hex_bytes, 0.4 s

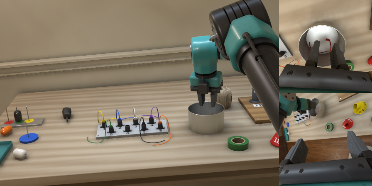R 408 285 973, -42 71 56, 87 49 3, 94. L 191 479 1196, 9 98 20, 91 0 -41, 29. Camera 572, -3 34 94, 100 8 0

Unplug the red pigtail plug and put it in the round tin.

80080080080080080000072E8034AD7FFAB37FE813
